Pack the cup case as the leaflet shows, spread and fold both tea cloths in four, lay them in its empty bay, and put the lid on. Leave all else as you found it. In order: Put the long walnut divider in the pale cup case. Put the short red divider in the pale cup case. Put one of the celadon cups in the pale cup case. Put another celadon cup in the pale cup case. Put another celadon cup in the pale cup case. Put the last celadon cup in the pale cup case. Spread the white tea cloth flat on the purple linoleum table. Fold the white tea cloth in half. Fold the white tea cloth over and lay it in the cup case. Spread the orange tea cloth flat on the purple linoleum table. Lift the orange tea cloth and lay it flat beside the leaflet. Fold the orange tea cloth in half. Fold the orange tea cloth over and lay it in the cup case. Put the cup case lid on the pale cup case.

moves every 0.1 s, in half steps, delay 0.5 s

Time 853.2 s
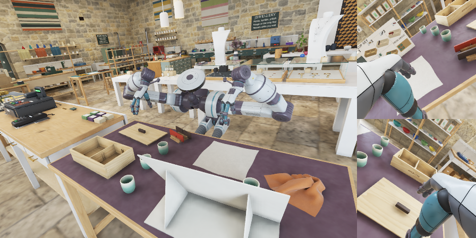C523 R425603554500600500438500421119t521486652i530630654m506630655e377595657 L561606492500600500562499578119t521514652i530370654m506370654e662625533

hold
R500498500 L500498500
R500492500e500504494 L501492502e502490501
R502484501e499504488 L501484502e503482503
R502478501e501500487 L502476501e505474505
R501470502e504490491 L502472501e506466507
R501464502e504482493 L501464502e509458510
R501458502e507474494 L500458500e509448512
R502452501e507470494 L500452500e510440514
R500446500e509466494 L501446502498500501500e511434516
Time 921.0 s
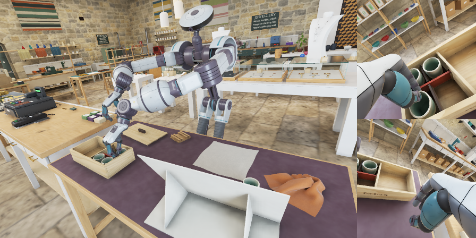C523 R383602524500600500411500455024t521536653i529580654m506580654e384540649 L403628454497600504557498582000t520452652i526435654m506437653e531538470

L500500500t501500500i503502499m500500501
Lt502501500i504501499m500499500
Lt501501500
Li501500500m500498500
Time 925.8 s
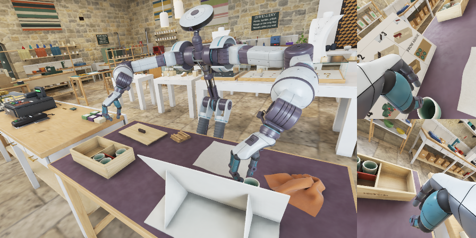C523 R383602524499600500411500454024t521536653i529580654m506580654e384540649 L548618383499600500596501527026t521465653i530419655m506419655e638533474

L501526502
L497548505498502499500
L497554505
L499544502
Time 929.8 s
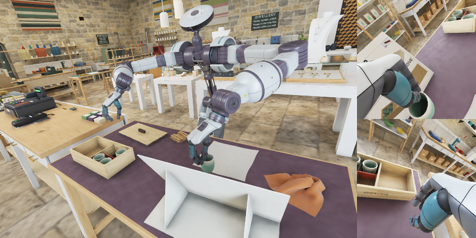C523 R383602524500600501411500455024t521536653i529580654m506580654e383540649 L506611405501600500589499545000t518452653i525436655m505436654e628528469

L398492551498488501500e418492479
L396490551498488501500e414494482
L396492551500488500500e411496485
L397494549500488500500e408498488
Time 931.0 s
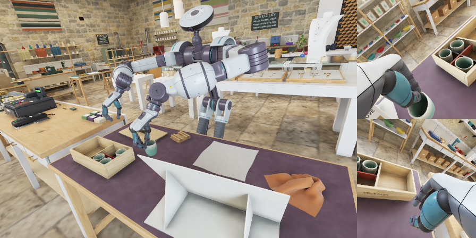C523 R383602524500600501411500455024t521536653i529580654m506580654e383540649 L444606437500600501575499566000t518452653i526436655m505436654e579525458

L398502551498488501500e390506530
L396496551498488501500e390504536
L398500553500488500500e389508543
L398504551500488500500e391510550
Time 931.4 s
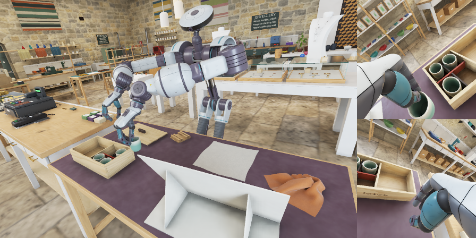C523 R383602524500600500411500455024t521536653i529580654m506580654e383540649 L423605447500600500569500573000t518452653i526436655m505436654e558525461

L404502545498490501500e398510553
L440506531498494501500
L477502513
hold
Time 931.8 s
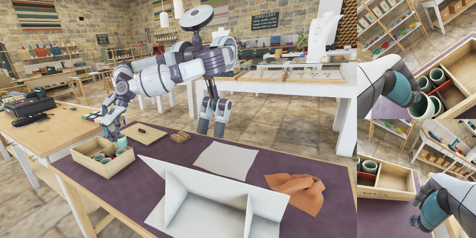C523 R383603524500600501411500455024t521536653i529580654m506580654e383540649 L402605458500600501562499578000t518452653i526436655m505436654e535526467

L505498496
hold
hold
hold
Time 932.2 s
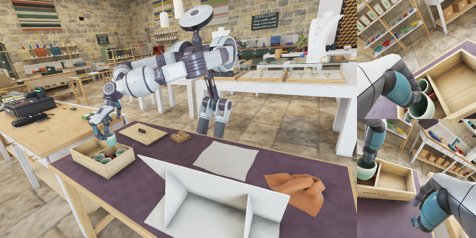C523 R382603524500600501411500455024t521536653i529580654m506580654e384540649 L386606466501600501557499582000t518452653i526436655m505436654e516528477

L500502500
hold
hold
L500498500
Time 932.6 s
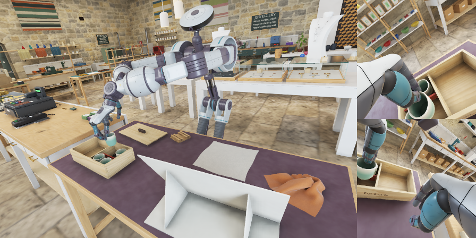C523 R383602524500600501411500454024t521536653i529580654m506580654e384540649 L387606466500600500557500582000t518452653i526436655m505436654e516528477

Lt510473489i503520492m501506497
L498510501502500501500
L496530499505500505500
L497550497507498504500
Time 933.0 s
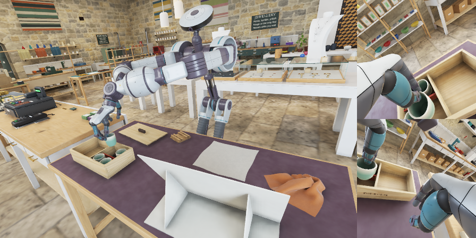C523 R383602524500600500411500455024t521536653i529580654m506580654e383540649 L387606466500600500558500582000t518452653i526436655m505436654e516528477

L499562496505498503500e499534502
L499562498e495530504
L501564502e493532506
L499556502e496530507
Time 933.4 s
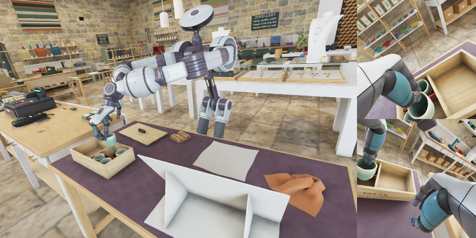C523 R383602524500600500411500455024t521536653i529580654m506580654e384540649 L386607466499600501558500582000t518452653i525436655m506436654e516529477

L498540501i503521491e496522507
L501526502e499514502
Li502519491e500506500
L502504499t508472488i498515493m500507497
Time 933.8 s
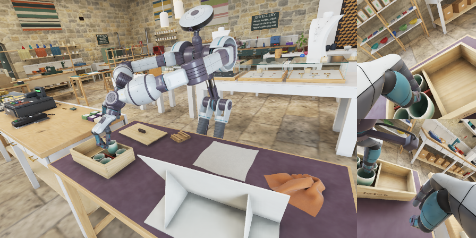C523 R383602524500600501411500455024t521536653i529580654m506580654e383540649 L386620466498600504557498582000t518453653i525436655m506436654e515535477

hold
Li501520491m500506497
Lt504486495i499511496m501503498
Lt498501500i496501499m501500500
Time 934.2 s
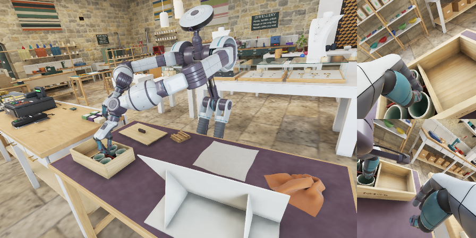C523 R383602524500600500411500455024t521536653i529580654m506580654e383540649 L386627466497600504557498582000t521452653i532437655m506435654e514540479

Li493499500
Lt499501500i497499500m500499500
Lt500501500i499499500
Lm500498500
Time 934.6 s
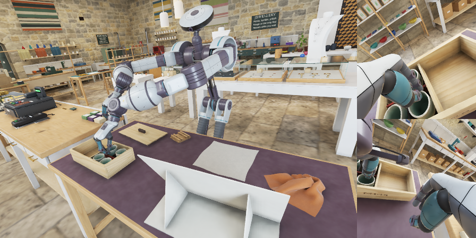C523 R383602524500600500411500455024t521536653i529580654m506580654e383540649 L386628466497600504557498582000t522451653i535437655m505435654e514541479

Lt500504500i499492501m500494500
Lt501508500i500488499m500490500
Lt502509500i501489499m500488500
Lt502504500i502495499m500488500
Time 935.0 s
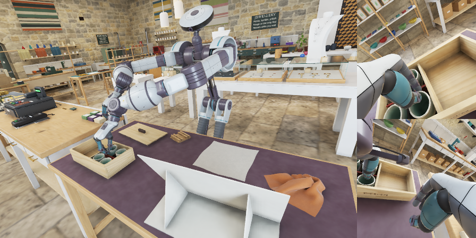C523 R383602524500600500411500455024t521536653i529580654m506580654e383540649 L386627466497600504557498582000t519454653i528434655m506435654e514541479

Lt501500500i502500500m500491501
Lt500497500
L498488499t500498500m500493502
L498466499m500494502
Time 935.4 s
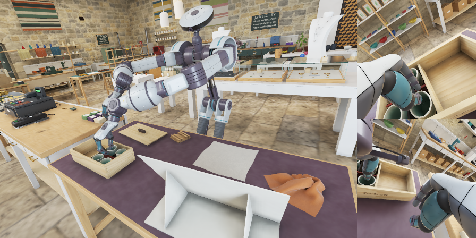C523 R383602524500600500411500455024t521536653i529580654m506580654e383540649 L386628466497600504557498582012t520460653i527426655m506428654e514541479

L505440503m500499501e515464488
L520424513m500505500e528450482
L542424526t500505500i500495500m500501500e545450473
L562434537t500509500i500491500m500496500e558456468
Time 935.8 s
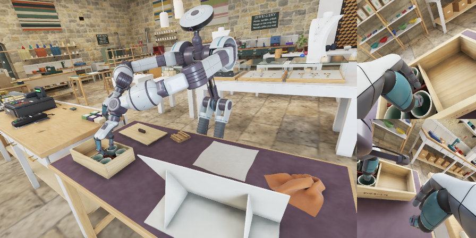C523 R383602524500600500411500455024t521536653i529580654m506580654e383540649 L386627466497600504557499582018t521461653i530424655m506422653e515540478

L574450544t500511500i500488500m500491500e563464466
L575452546t500509500m500492500e564464470
L559462536e551470480
L531480521
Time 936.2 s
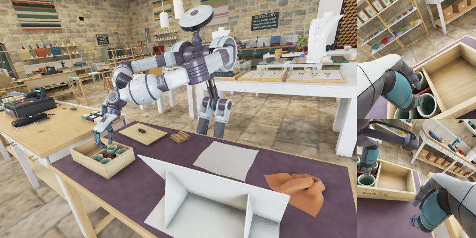C523 R383602524500600500411500455024t521536653i529580654m506580654e383540649 L388615467497600504557499582018t521461653i530424655m506420655e517534476

hold
L498504501
hold
hold
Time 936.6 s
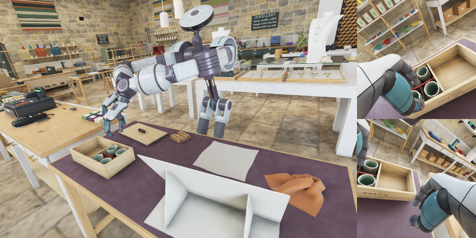C523 R383602524500600500411500454024t521536653i529580654m506580654e383540649 L403604476496600503557500582040t521472653i530412655m506412655e530526469

hold
L504496499
hold
hold
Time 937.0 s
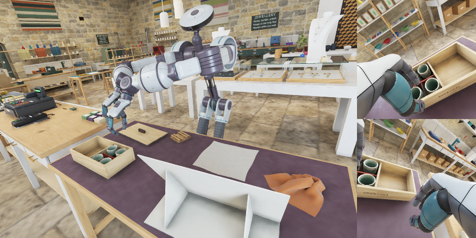C523 R383602524500600500411500455024t521536653i529580654m506580654e384540649 L405603477497600504557498582042t521473653i530411655m506411655e533524468

hold
hold
B500502502
B499506507
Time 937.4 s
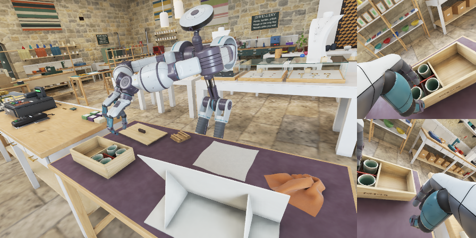C523 R383602524500600500411500455024t521536653i529580654m506580654e384540649 L406602477497600504557498582042t521473653i530411655m506411655e533524468

B499511512
R505500496500500500500 B498516517
B498521522
R503500497 B497525527
B496528531
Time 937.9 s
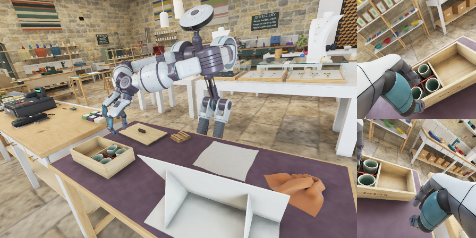C523 R383602523500600500411500454024t521536653i529580654m506580654e384540649 L406603477497600504557498582042t521473653i530411655m506411655e533524468

B495531534
B495534537
B495536539
B495538541
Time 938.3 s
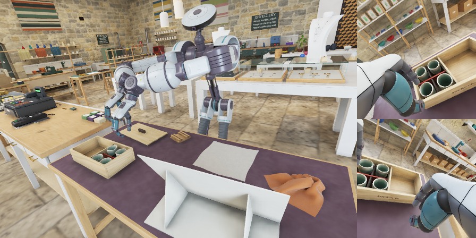C523 R392602513500600500413500450024t521536653i529580654m506580654e388540638 L417603467497600504553498585042t521473653i530411655m506411655e545524464

B495539542
B494540543
B494540544
B494540543
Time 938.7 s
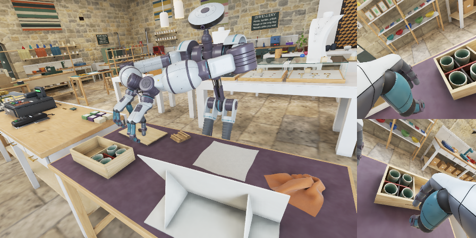C523 R414602491500600500418500442024t521536653i529580654m506580654e397540615 L443603448497600503545498589042t521473653i530411655m506411655e571524457

B495538542
B495537540
B495534538
B496532534
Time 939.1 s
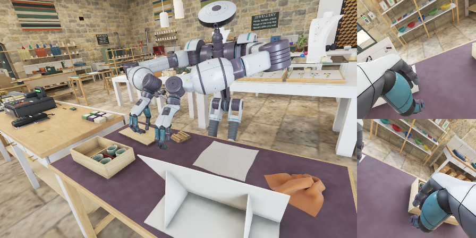C523 R444603467500600500426500433024t521536653i529580654m506580654e413540588 L478603427496600503534498594042t521473653i530411655m506411655e604524452

B496528530
B497525527
B497521523
L496500501 B498516518
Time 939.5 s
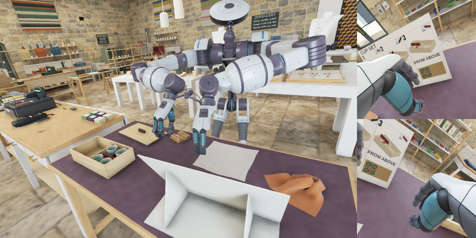C523 R477602446500600500434500425024t521536653i529580654m506580654e431540563 L516602411496600503522498597042t521473653i530411655m506411655e637524450

B499512513
B499507508
hold
hold
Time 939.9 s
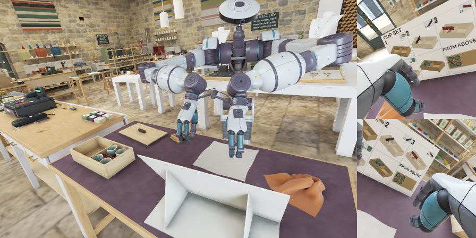C523 R504602434499600500441500419024t521536653i529580654m506580654e447540546 L545602402495600502513498599042t521473653i530411655m506411655e662524452

hold
hold
hold
hold
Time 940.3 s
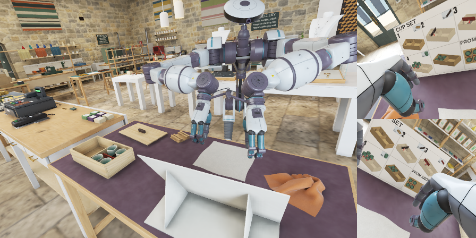C523 R516602428499600500445500417024t521536653i529580654m506580654e455540538 L558602399495600502509498600042t521473653i530411655m506411655e674524454

hold
hold
hold
R508530531500496500500t500497500i500503500m500503500 L505524526499514498500
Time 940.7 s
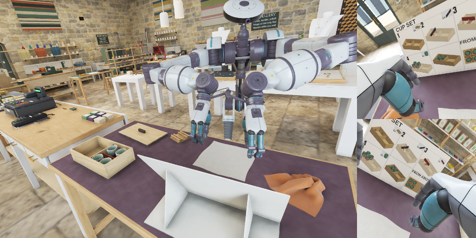C523 R515602429500600500445500417024t521536653i529580654m506580654e455540539 L558602399496600502509498600042t521473653i530411655m506411655e673524454

R519558561500494500500t500494500i500507500m500507500 L510546553498530499500
R525578582500492500500t500491500i500509500m500508500 L515562569498538499500e548526508
R526570580498492501500 L513554569498538501500e544520509
R524572579498492501500 L512556567498536499500e539520508
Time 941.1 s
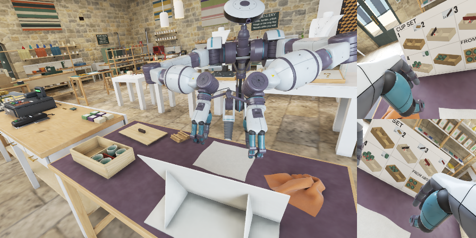C523 R516602429500600500445500417024t521536653i529580654m506580654e455540538 L558602399496600502509498600042t521473653i530411655m506411655e674524454

R522578579500492500500t500499500e485528537 L512562567498536499500e538526508
R524576579500492500500e487528537 L512562567499538498500e536526509
R522566573500492500500e491524534 L512556565499538498500e534522509
R515546548 L512558567499536498500e529520509
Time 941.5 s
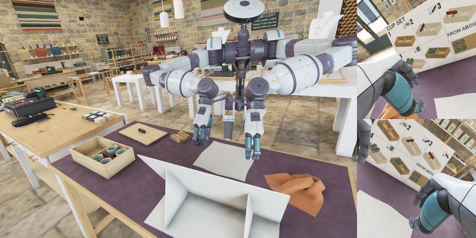C523 R519612438500600500448500415036t521530653i529586654m506586654e452545544 L560610407497600501525499597042t521473653i530411655m506411655e680528455

R505520519 L514556565498534501500e527522509
L509534539500522500500e519514507
Le507506502
R499500498
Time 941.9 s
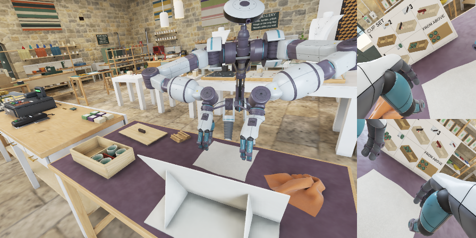C523 R524626454499600498453498412042t521527653i529589654m506589654e450550552 L563622421499600500550501587042t521473653i530411655m506411655e687532456

hold
hold
hold
R499524498500498500500 L500526500
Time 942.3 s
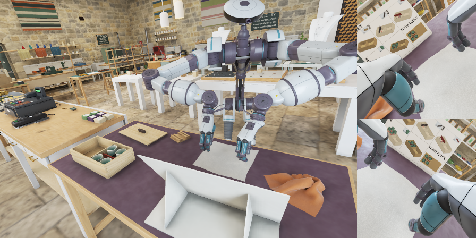C523 R526632461499600499455498411042t521527653i529589654m506589654e449553555 L565632433499600498568502573042t521473653i530411655m506411655e692536458

R499546498 L500548500
R498554499 L500554500500498500500e494534502
R497536497 L499532498e496518501
R500518500 L500516500
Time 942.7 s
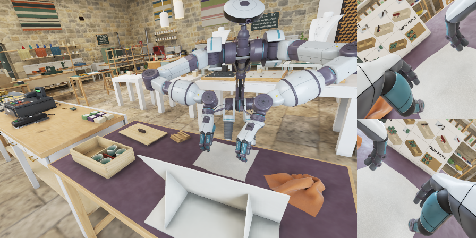C523 R526632461499600499454499411042t521527653i529589654m506589654e449553554 L565632433500600499568501573042t521473653i530411655m506411655e692536458

hold
R501508502
Rt501498501
Rt501497501 Lt501502501
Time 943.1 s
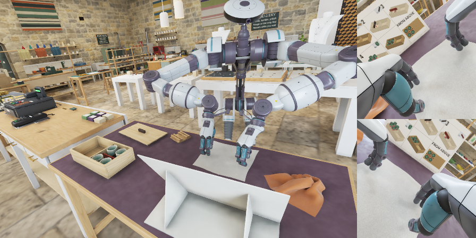C523 R526639460499600499455499411042t521527653i529589654m506589654e450556554 L565639433500600499568501574042t521473653i530411655m506411655e691541458

R500506500 L500504500
R500504500t501499501i500499500m500499500 L500502500t501500501i500502500m500502500
R500502500t501503500i500496500m500495500 Lt501496500i500505500m500505500
Rt501504500 Lt501495500m500505500
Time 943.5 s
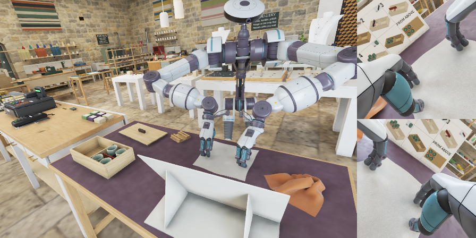C523 R526641460499600499455499411040t521529652i529589654m506589654e450556554 L565641433499600499567501574041t520472653i530411655m506411655e691542458

Rt501505500i500496500m500495500 Li500505500m500505500
Ri500496500m500495500 Lt501495500i500505500m500505500
Rt500504500i500496500m500495500 Lt501495500i500505500m500505500
Rt500504500i500496500m500495500 Lt501495500i500505500m500506500
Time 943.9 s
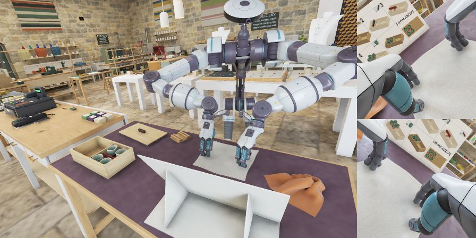C523 R526640460500600499455499411040t521528653i529589654m506588654e450556554 L565640433500600499568501574040t520472653i530412655m506412655e691541458

Rt500505500i500496500m500495500 Lt500494500i500505500m500506500
Rt500505500i500496500m500495500 Lt500494500i500505500m500506500
Rt500506500i500496500m500495500 Lt500494500i500506500m500506500
R499504498t500506500i500496500m500495500 Lt500493500i500506500m500506500
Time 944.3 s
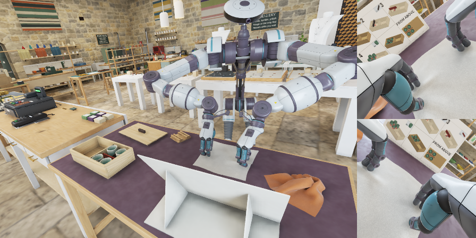C523 R526640460499600499455499411031t521532653i529583654m506582654e450556554 L565640433500600499567501574030t521468654i530419655m506418655e691541458

Rt500506499i500496500m500495500 Lt500492500i500506500m500506500
Rt500507499i500496500m500495500 Lt500492499i500506500m500506500
Rt500506499i500496500m500495500 Lt500491499i500507500m500506500
Ri500495500m500495500 Lt500491499i500507500m500506500
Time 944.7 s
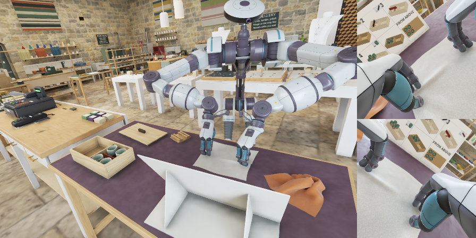C523 R526640460499600499455499411022t521535654i529579654m506575654e450556554 L565640433500600499567501574019t521464654i530425655m506425655e691541458

Rt500504500i500495500m500495500 Li500508499m500506500
Rt500504500i500495500m500495500 L501504498t500493499
Rt500505500i500495500m500495500 Lt500494500
Rt500506500i500495500 Lt500493499
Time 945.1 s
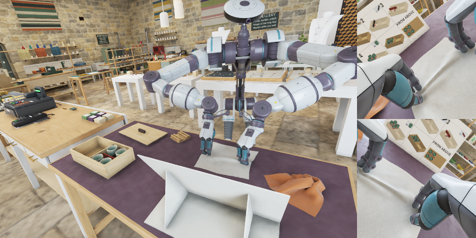C523 R526640460499600499455499411011t521541653i529574654m506569654e450556554 L565640433499600499567501574005t521457654i530431655m506433655e691541458

Rt500506500i500495500 Lt501492497i500505498m500503498
Rt500506500i501494500 Lt502482493i499512495m501506496
Rt500507499 Lt503473489i499518492m501509495
Rt500508499 Lt504470488i498519492
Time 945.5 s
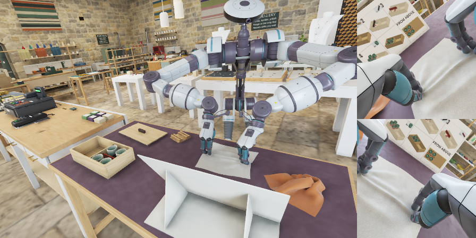C523 R526640460499600499455499411002t521544653i529568655m506563655e450556554 L565640433499600499567501574000t521452654i530438655m506439655e691542458

Rt501514495i499493497m500496498 Lm501507496
Rt503524491i498487494m501493496
Rt504531487i498482492m501491495
Li497517492
